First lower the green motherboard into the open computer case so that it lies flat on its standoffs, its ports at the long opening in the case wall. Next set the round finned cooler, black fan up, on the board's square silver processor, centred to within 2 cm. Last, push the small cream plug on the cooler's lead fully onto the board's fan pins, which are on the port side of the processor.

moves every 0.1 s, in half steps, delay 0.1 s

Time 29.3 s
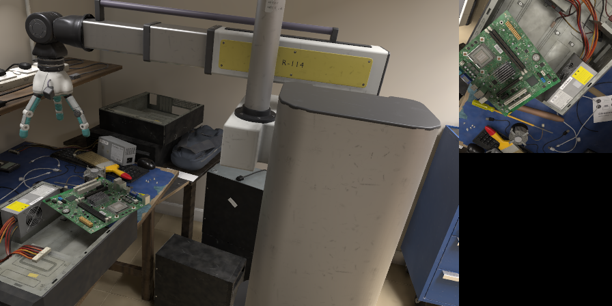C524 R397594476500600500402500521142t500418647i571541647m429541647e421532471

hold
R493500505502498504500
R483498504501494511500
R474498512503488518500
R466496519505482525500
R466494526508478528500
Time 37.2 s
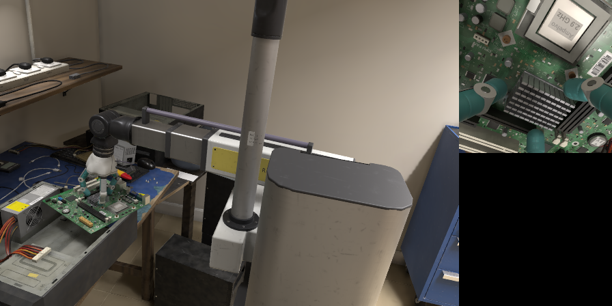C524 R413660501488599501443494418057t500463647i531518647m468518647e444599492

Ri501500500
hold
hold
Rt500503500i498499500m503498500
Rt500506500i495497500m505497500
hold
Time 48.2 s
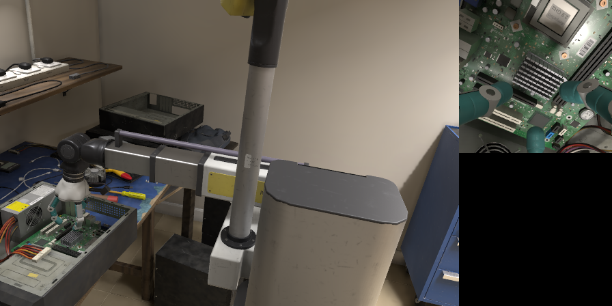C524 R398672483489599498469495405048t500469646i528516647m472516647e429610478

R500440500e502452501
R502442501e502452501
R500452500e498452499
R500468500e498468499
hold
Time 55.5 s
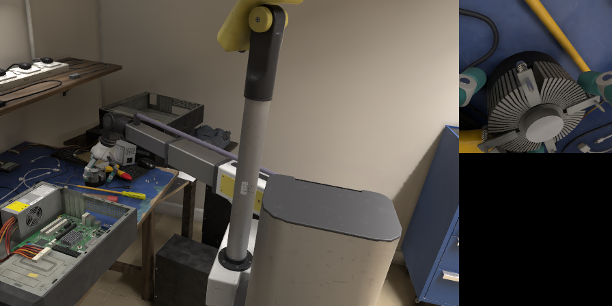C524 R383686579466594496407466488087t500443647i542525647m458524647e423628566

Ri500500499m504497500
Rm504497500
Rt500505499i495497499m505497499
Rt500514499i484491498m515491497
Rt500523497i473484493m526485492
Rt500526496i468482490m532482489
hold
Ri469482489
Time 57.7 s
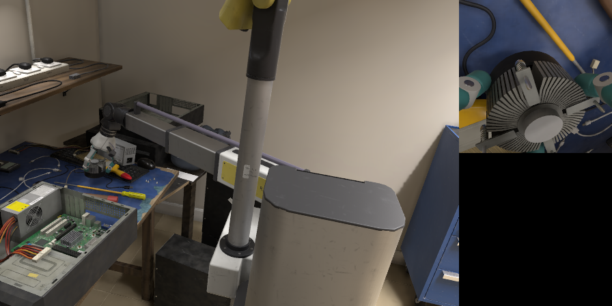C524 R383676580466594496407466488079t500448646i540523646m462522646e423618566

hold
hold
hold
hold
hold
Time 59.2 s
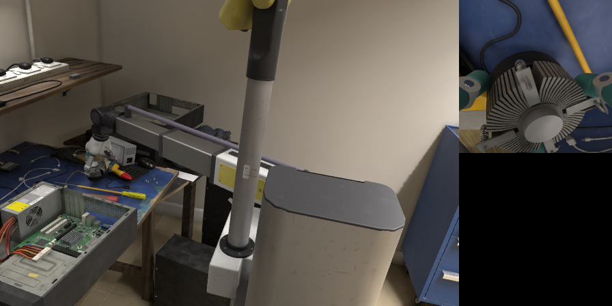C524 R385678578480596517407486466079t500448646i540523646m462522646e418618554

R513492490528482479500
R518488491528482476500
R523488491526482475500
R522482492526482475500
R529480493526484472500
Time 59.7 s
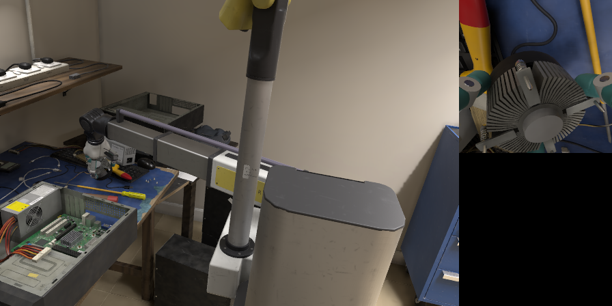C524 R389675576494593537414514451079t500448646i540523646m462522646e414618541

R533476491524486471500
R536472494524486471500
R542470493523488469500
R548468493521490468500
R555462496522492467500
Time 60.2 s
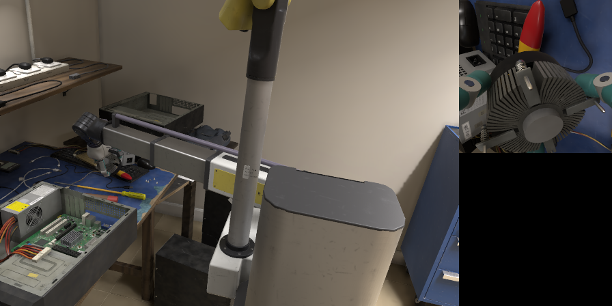C524 R399669575511582556428546447079t500448646i540523646m462522646e413618530

R568460496521496465500
R577456498521500465500
R585456500518502466500
R591454505517506467500
R597458508514510470500
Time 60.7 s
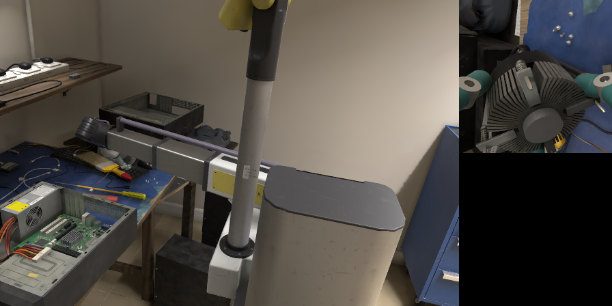C524 R418658576532565569447573456079t500449646i540523646m462522646e419618521

R597460508512512473500
R596466512509512476500
R595470516508514481500
R599472522507516482500
R600474520506518484500
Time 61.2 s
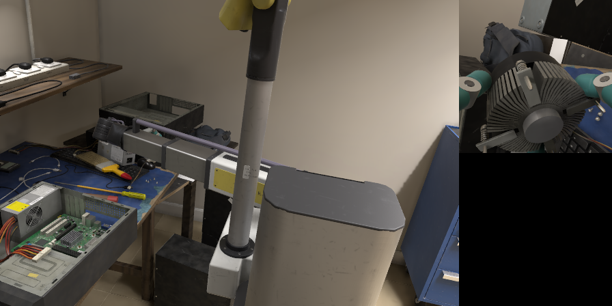C524 R443649579551550570460586468079t500449646i540524646m462522646e431618522

R600476523504518485500
R599478525503518487500
R599482530502518488500
R599486530502520491500
R600484533502520491500
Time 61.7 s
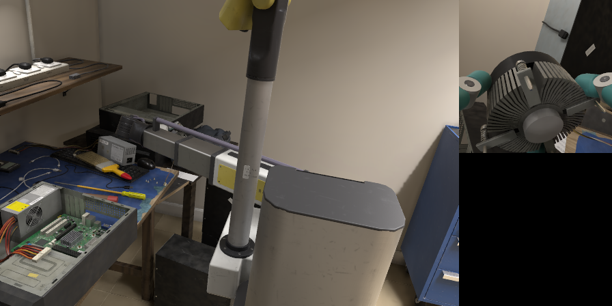C524 R468644585567542562466591476079t500449646i540524646m462522646e446618531

R597488533501520493500
R597488539501520493500
R596492541501520496500
R596492543501520496500
R596492541501522496500
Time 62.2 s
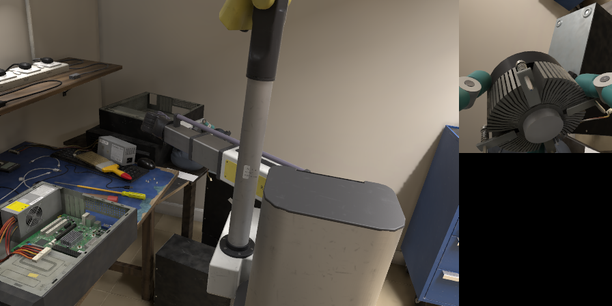C524 R493642594579538549467593482079t500449646i540524646m462522646e461618545

R595490539499522494500
R589494543500520497500
R585494547500518497500
R584496549501518498500
R585494544500520497500
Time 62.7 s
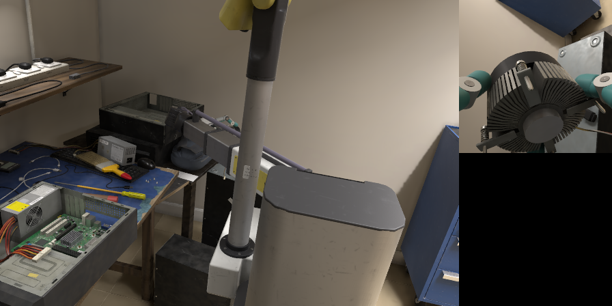C524 R517640605587535534467594488079t500449646i540524646m462522646e476618561

R582498545498518499500
R580500545500518500500i467483489m531484489
R578500544500518500500
R578496547501518498500
R577494548500516497500
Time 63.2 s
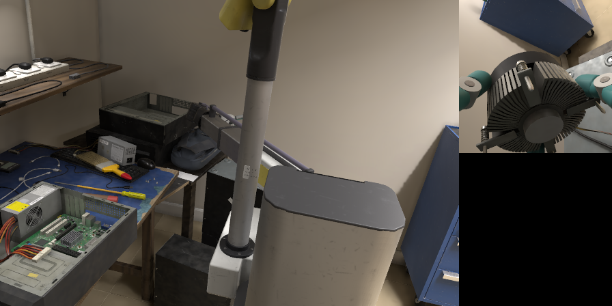C524 R538640615592535519466594493079t500449647i540524646m462522646e491618579

R575496554501514498500
R573500553500514500500
R574500548500516500500
R573500547500516500500
R572500551500514500500
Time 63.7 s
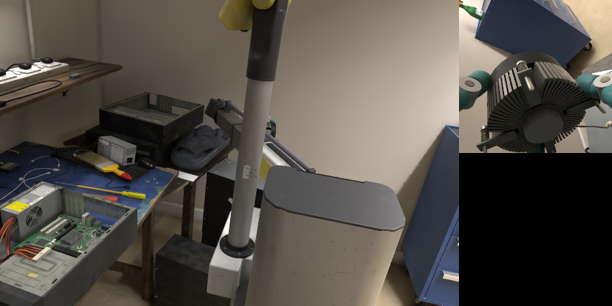C524 R557640628594534506466594498079t500449647i539524646m462523646e506618598

R571500556500512500500
R571500556500512500500
R569496552501512498500
R557496544501510498500
R541500529500508500500
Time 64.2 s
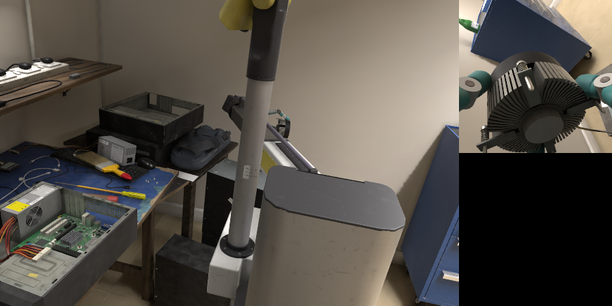C524 R575640641594534496466594502079t500449647i539524646m462523646e521618617

R519500515
R507500504t500523496m532485490
hold
hold
hold
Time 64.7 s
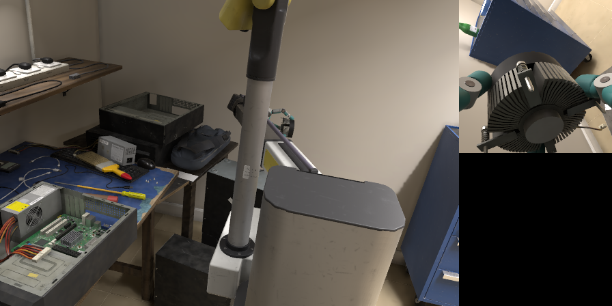C524 R579640643594535493465594503079t500449646i539524646m462523647e526618623

hold
hold
hold
hold
hold
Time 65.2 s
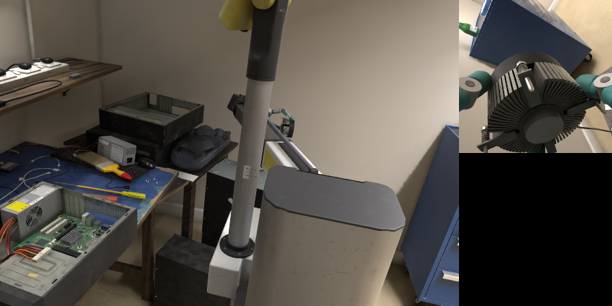C524 R578640643594535494465594503079t500449646i539524646m462523647e525618623

hold
hold
hold
hold
hold
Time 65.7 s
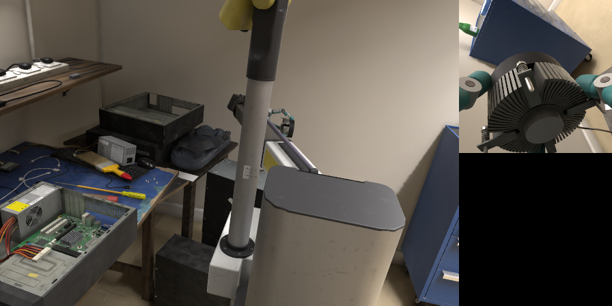C524 R578640643594535494465594503079t500449646i539524646m462523647e525618623

hold
hold
hold
hold
hold
R500502500
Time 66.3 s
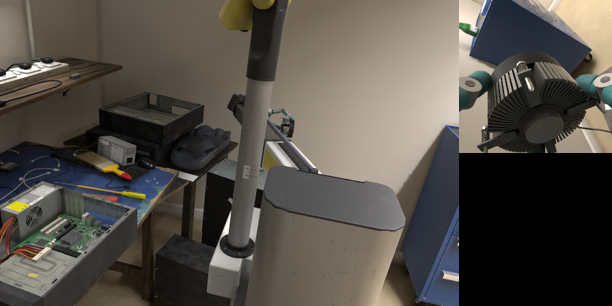C524 R578640643594535494465594503079t500449646i539524646m462523647e525618623

R500508500e499510502
R500520500e499522502
R500532500e499534502
R500542500e500540500
R500550500e500546500
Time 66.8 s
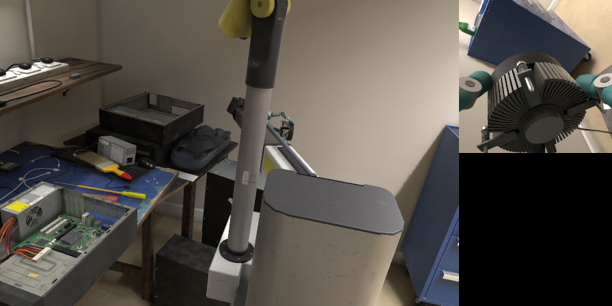C524 R578644644594535494465594503079t500449646i539524646m462523647e525622623

R500560500e503548500
R500558500e500548500
R500554500500500497500e500548500
R498550499e500548500
R498552499e500548500
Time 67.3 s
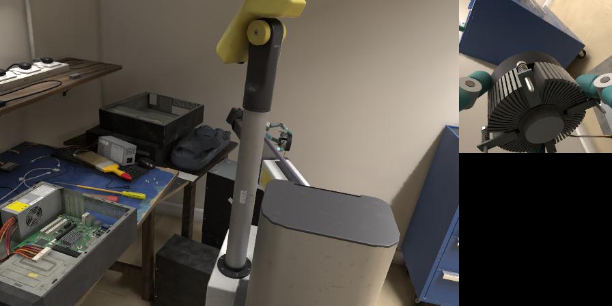C524 R579658644593536494464593503079t500449646i539524646m462523647e526634623

R500554500e500548500
R500552500e500548500
R500552500e500548500
R498550499e500548500
R500554500e500548500
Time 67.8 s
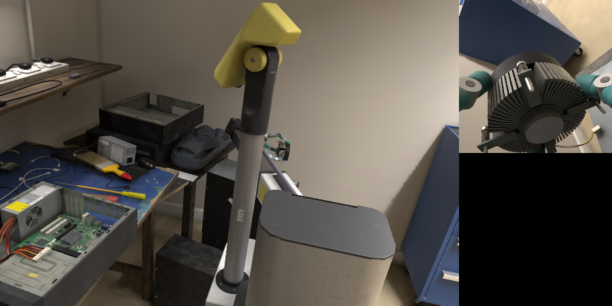C524 R578670644593536494464593503079t500449646i539524646m462523647e526647623

R500552500e500548500
R500552500e500548500
R500552500e500548500
R500552500e500548500
R501554498e501548498
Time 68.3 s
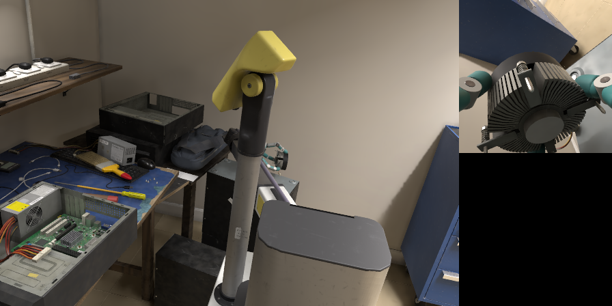C524 R578683644593536494464593503079t500449646i539524646m462523647e526659623

R501552498e500548500
R500548500e498548499
R498540499e497548500
R498528499e497536500
R500516500e500520500
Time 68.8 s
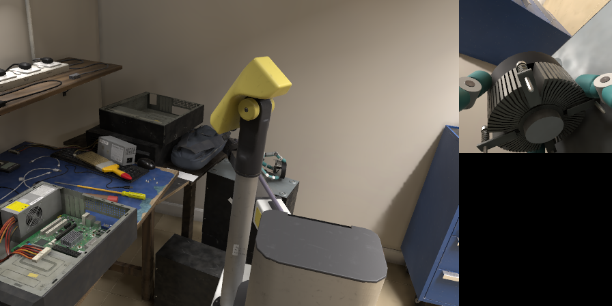C524 R578694643594534493466594503079t500449646i539524646m462523647e525672623

Ri468483489m533487489
hold
hold
hold
hold
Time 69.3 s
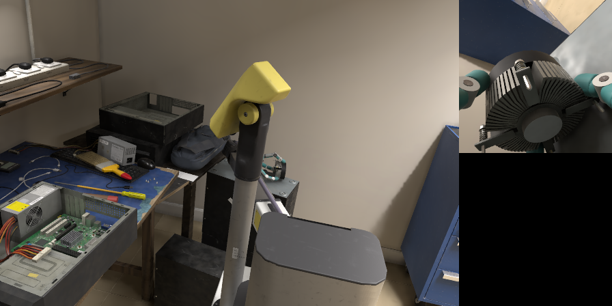C524 R578694643594533494467594503079t500448646i540523646m462521646e525674623

hold
Rt500522497i471486491m528487492
Rt500510500i486493498m514495498
Rt500499500i500500501m500500501
R503504500i500501500m500501500
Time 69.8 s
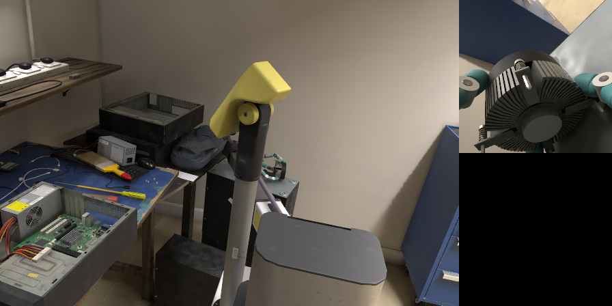C524 R578694643594533494467594503080t500446647i540522646m462521647e525674623

R503504500i500501500m500501500
Rt500501500i500501500m499501500
Rt500499500i501500500m498502500
Rt500496500i505503500m493505500
Rt500493500i510505499m487509499
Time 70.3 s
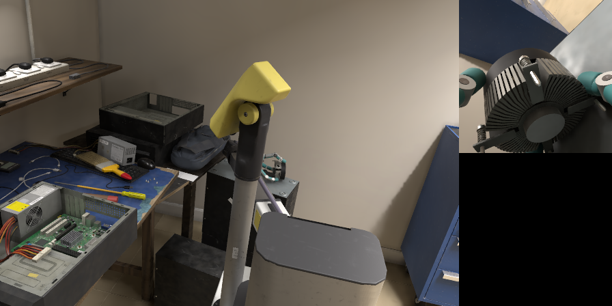C524 R578695643594534494466594503086t500443646i543525647m460522647e525674623

Rt500493500i509505499m490507499
Rt500497501i505503500m494504500
Rt500502500i501501500m499501500
Rt500504500i499499500
Rt500504500
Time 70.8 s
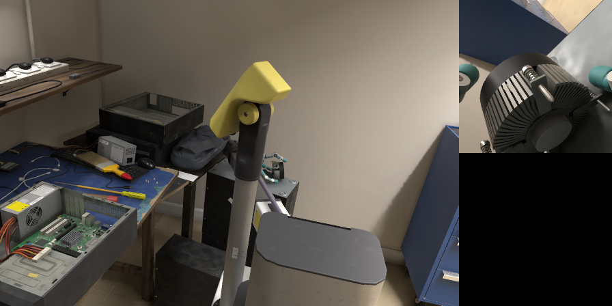C524 R579695643594534494466594503104t500438647i552530646m449530647e526674623

Rt500503500
hold
hold
hold
R500498500
R500490500e499490502
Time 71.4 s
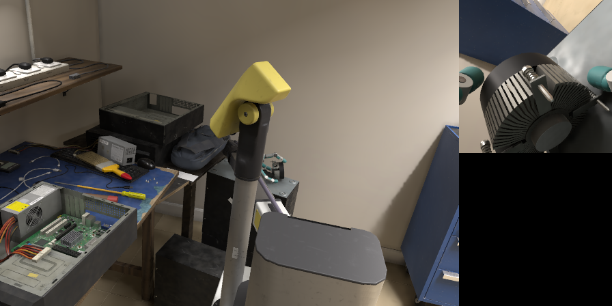C524 R579695643594534494466594503101t500442647i551529646m450530646e525674623

R500474500e499474502
R500458500e499460502
R500446500e499454502
R500438500e497452500
R500438500i499500501e497452500
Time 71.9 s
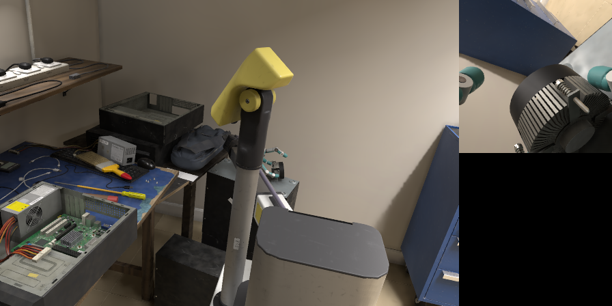C524 R578686643594534494466594502101t500442647i551529646m450530646e525667623

R500442500e499452502
R500448500e500452500
R500448500e500452500
R500448500e500452500
R500452500e502452501
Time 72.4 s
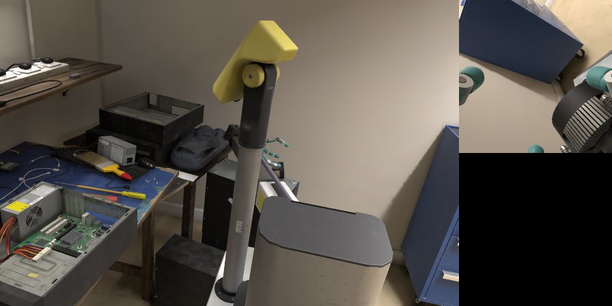C524 R578673643594533493467594502101t500442647i550529647m450530646e525654623

R500464500e503458500
hold
hold
hold
hold
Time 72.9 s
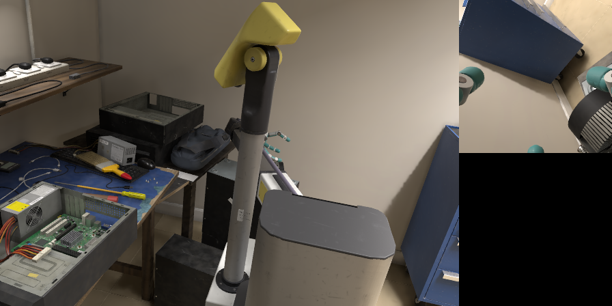C524 R578668643594534494466594502100t500442647i550529647m450530646e525646623

R500498500
hold
R500498497503496500500t500501500i499500500m502499500
R495494496510486498500t500505500i494497500m506496500
R491492495518470497500t500501500i500500499m501499500
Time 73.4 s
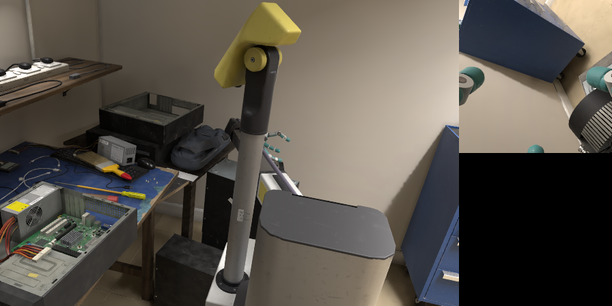C524 R578668643594534496466594503099t500442646i550529647m450529646e525647622

R486486491527454496500i501500500
R486482489531444497500i502501500
R486478486534440500500
R490480490535438505500
R495484491534438512500
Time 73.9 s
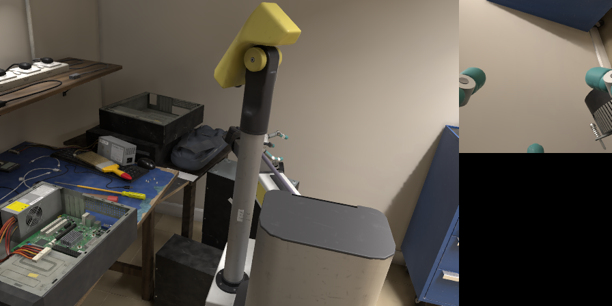C524 R575663643586527542465593512098t500443647i549528647m451528646e526647596

R500492490532440521500
R507502488530444533500
R511504486531450544500
R510504490531456554500
R509504492529466563500
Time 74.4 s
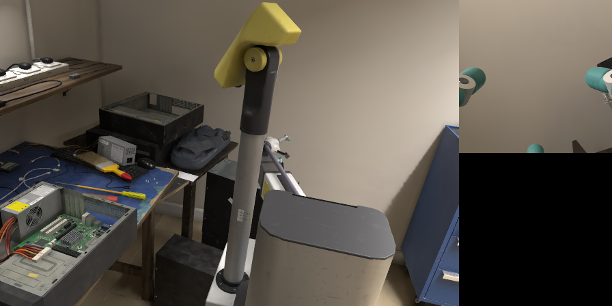C524 R575663641549526583436576514098t500443647i549528647m451528646e545647567

R507506495525476570500
R507500495524486574500
R507500495520494576500
R504498495517498576500
R500496497514500577500
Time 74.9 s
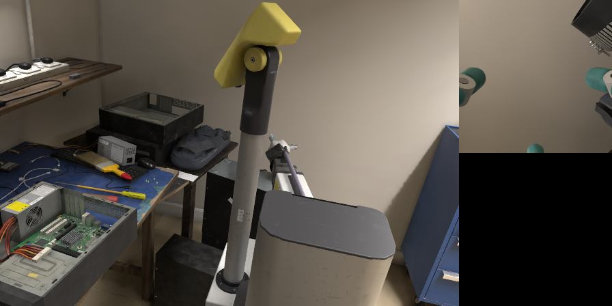C524 R576663640519527594403521514098t500443647i549528647m451528646e563647557

R503498497512504577500
R504498495509506577500
R501500496506506578500
R500496497506506578500
R504498498503508578500
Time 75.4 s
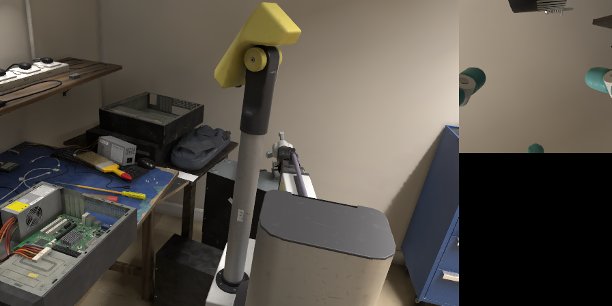C524 R576662639505526596413455517098t500443647i549528647m451528646e570647555

R505500497500508578500
R504502495498506578500
R503502497496504577500
R507502498493502577500
R507502498490498578500
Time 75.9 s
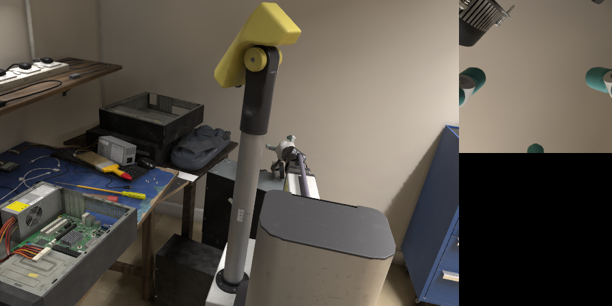C524 R576662638493526596461410521098t500443647i549528647m451528646e576647554

R510504498486492577500
R513502497483486574500
R516498500480478572500
R520496501476468566500
R520496504474458556500
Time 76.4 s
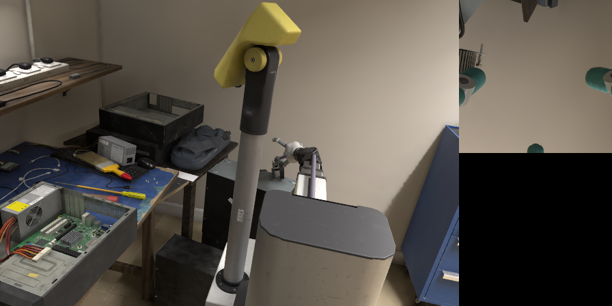C524 R579663637466526590520408534098t500443647i549528647m451528646e591647557

R523498503474452544500
R522502505473448532500
R525506510472448524500
R526512516472448515500
R523518519470448509500
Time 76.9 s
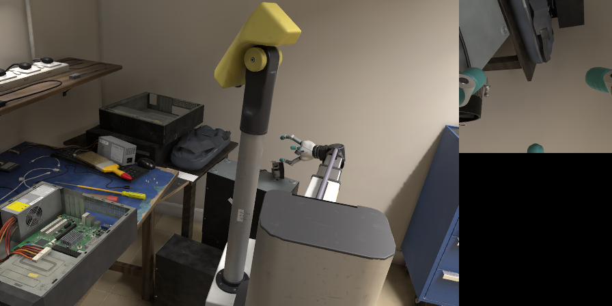C524 R583663638425526561526428564098t500443647i549528647m451528646e617647575

R522520521468448504500
R522526521467448499500
R522524518470452496500
R517518517475462495500
R513512513483476496500
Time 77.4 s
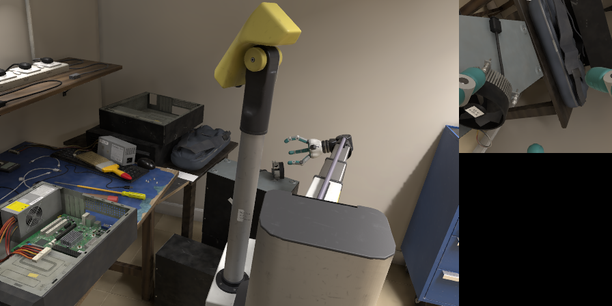C524 R589668642408535516495448586098t500443647i549528647m451528646e634647607

R505504504491488498500
hold
R498498499
hold
hold
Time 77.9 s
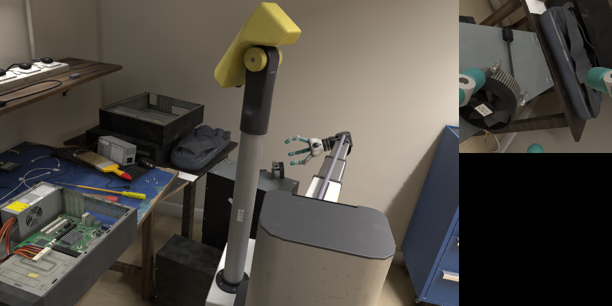C524 R590669642407537507488453588098t500443647i549528647m451528646e636647616

hold
R509472505501496514500
R519444508503492528500
R519456505502492523500
hold
hold
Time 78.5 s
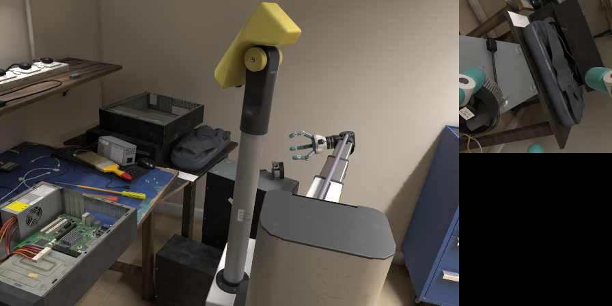C524 R592662643403525503490451587098t500443647i549528647m451528646e641647619

R502500501
R502500501
hold
R499498502
R499504502e500508500
R500518500e500520500
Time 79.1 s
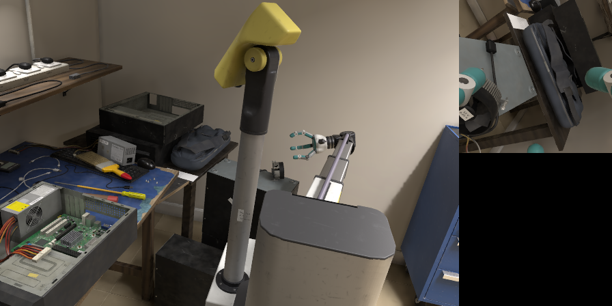C524 R592662643403525503490451586098t500443647i549528647m451528646e641647619

R500536500e500534497
R500552500e498544499
R500560500e498548499
R500558500e498548499
R500554500e498548499
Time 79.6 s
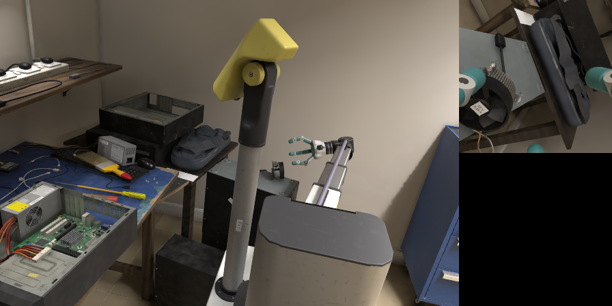C524 R592671643403526503489451586098t500443647i549528647m451528646e641655619

R500552500e498548499
R500552500e500548497
R500552500e501548498
R500552500e498548499
R500550500e501548498
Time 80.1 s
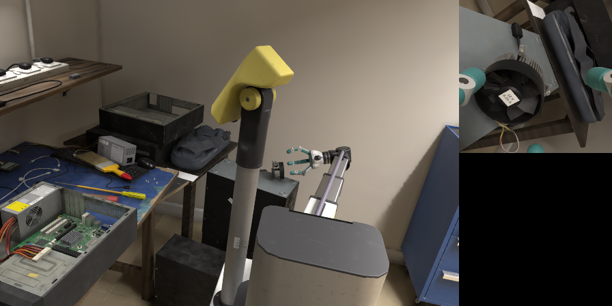C524 R592684643404526503489451586098t500443647i549528647m451528646e641667620

R500540500e501548498
R500524500e501532498
Re501514498
R500500500
hold
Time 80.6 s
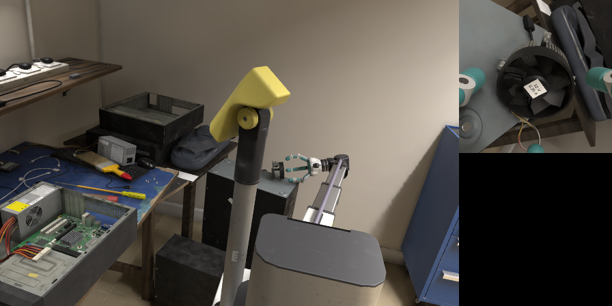C524 R592692643403525503490451586098t500443647i549528647m451528646e641676620

hold
R496502499
R489502501
R480502499500498500500
R474502497500496500500
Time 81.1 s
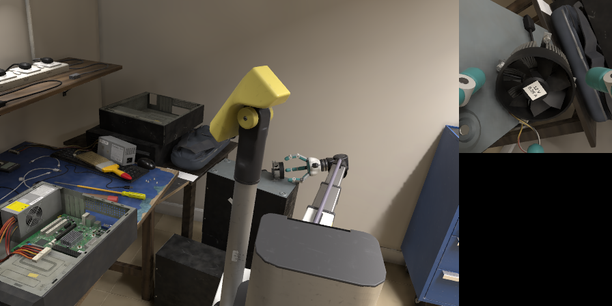C524 R591692644403525503490451586098t500443647i549528647m451528646e640676619

R473508498500496497500
R472508500500496497500
R473504504
R473502498500496500500
R477502499
